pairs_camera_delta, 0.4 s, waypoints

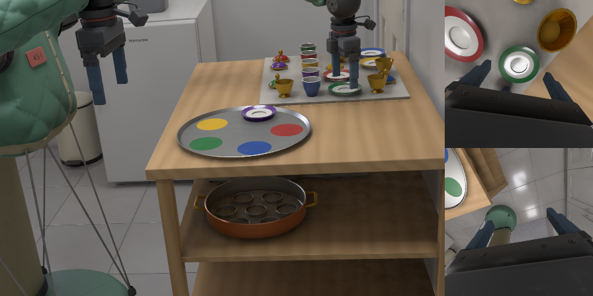R -209 -114 1192, 9 91 40, -20 41 -89, 110. L 334 -192 1730, 9 91 40, 22 37 -90, 110. Base. Camera 594, -9 -91 -40

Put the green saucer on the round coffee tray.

R: position x=+1 y=+0 z=+0 | L: position x=+3 y=+23 z=+10 rotation rx=+0.0 ry=-0.1 rz=-0.1 | base forward=+0 left=+0 turn_left=+0.0
